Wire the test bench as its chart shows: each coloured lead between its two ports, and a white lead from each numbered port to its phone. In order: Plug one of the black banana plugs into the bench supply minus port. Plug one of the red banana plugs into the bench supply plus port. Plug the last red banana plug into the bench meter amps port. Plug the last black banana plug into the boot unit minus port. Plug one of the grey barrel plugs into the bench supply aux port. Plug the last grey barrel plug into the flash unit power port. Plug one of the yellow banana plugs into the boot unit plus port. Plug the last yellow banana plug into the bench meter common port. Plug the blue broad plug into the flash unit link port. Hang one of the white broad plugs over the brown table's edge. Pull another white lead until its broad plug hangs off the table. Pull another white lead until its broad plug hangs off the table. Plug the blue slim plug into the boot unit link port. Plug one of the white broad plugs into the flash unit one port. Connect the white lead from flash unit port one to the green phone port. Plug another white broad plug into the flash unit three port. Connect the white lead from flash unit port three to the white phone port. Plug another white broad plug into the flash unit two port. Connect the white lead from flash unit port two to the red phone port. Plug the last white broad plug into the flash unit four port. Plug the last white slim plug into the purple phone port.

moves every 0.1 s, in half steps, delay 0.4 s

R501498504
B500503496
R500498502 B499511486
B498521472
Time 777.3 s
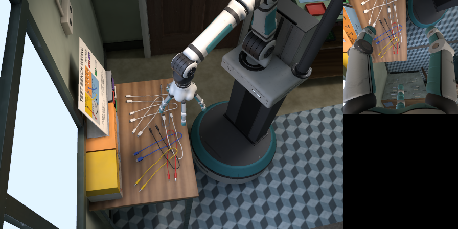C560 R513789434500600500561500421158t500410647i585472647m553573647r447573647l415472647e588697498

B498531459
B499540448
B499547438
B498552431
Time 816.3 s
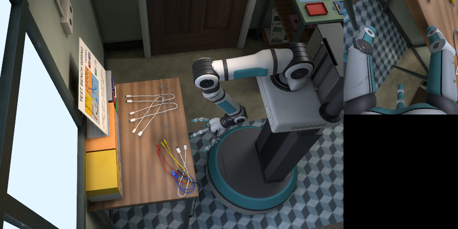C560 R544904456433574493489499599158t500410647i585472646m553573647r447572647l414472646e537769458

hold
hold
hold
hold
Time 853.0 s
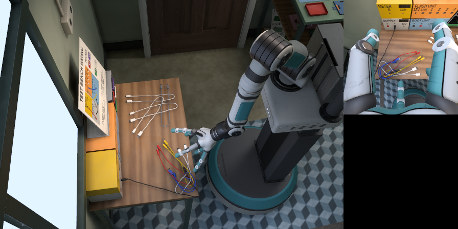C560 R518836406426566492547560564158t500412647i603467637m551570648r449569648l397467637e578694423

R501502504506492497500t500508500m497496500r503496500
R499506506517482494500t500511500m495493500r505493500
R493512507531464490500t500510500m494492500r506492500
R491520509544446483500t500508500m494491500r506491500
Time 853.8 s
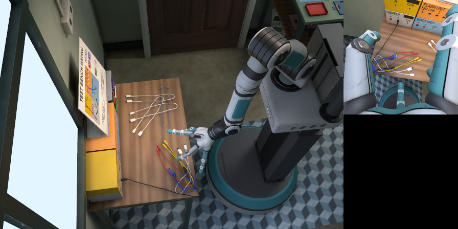C560 R517840407434574489531540586139t500424647i613463629m546563647r454563647l387464629e576693427

R488526515540412483500t500507500m493491500r507491500
R489526511540412487500t500508500m493491500r507491500
R491524511540412489500t500508500m493491500r507491500
R491522509537416491500t500508500m493491500r507491500
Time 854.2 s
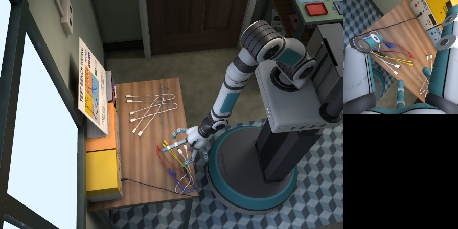C560 R515846410453587484475504597118t500430647i613463629m538553647r462553647l387464629e570694434

R493514507527440493500t500508499m493490499r507490499
R497508506515466496500t500508500m493490495r507490495
R500504504508478497500t500509500m493490491r507490491
R500504504506478497500t500510500m494491489r506491489
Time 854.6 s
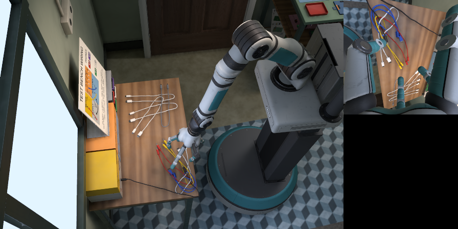C560 R513852412469594486425485565097t500438647i613463629m531544647r468544647l387464629e566697436

R500504504504478497500t500511498m494492490r506492490
R498504504504480497500t500511494m494492494r506492494
R500504504506478497500t500511490m494491497r506491497
R500504504508478497500t500511488m494492499r506492499
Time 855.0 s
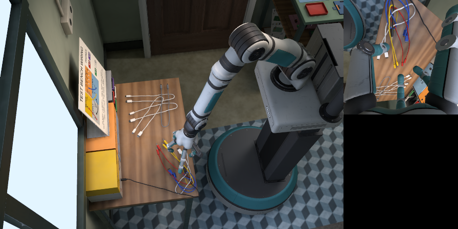C560 R512854412476597490409481537066t500450647i613463629m521530639r478530639l387464629e564700435

R498506504509470495500t500511491m497495499r503495499
R495510505509456493500t500510496m498497500r502497500
R495514507511448491500t500508499m499499500
R493518507513440490500t500506500r501499500
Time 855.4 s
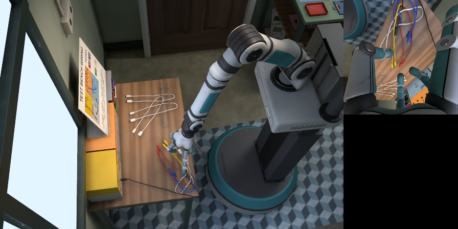C560 R512856413480597491404482522044t500463639i613463629m516521633r484522633l387464629e563701436

R493528509514426486500t500503500
R493538509514424486500t500503500
R493552507511438489500
R496562503507460493500
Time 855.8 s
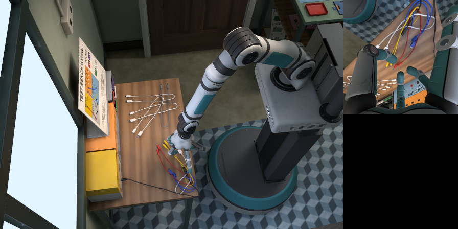C560 R510859414490599494402489481030t500475633i613463629m513518633r487518633l387464629e559706435

R500568502502482496500
R504564502
R504548502
R502530502500500502500
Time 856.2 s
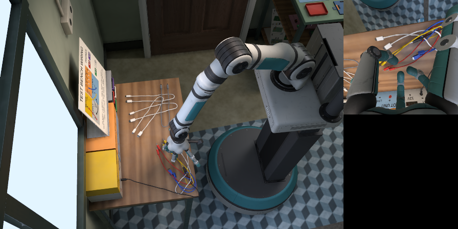C560 R509870415500600500421500439028t500478633i613463629m513518633r487517633l387464629e552717433

R502512502
hold
hold
R500498502
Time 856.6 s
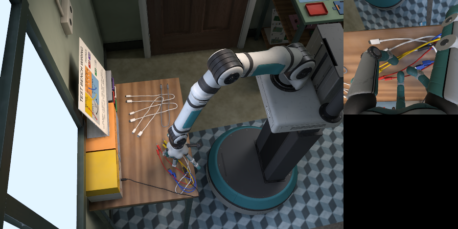C560 R509881415501600500422501438028t500478633i613463629m513518633r487517633l387464629e549725432

hold
hold
R500508502
R498520500
R496528500
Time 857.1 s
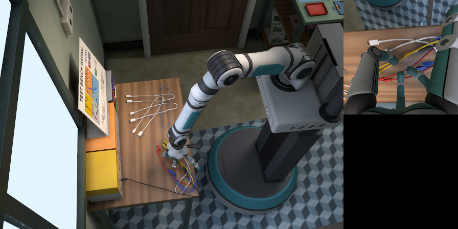C560 R509882415500600500422500437028t500478633i613463629m513518633r487517633l387464629e548727431

R496530500
R498526500
R500520502
R502516502
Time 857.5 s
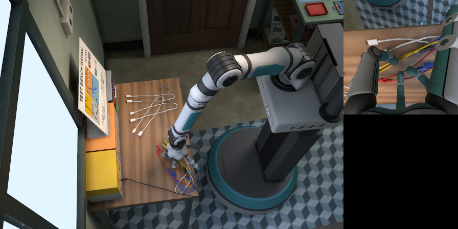C560 R508885415500600500422501437028t500478633i613463629m513518633r487517633l387464629e547731431

R502512502
hold
hold
hold
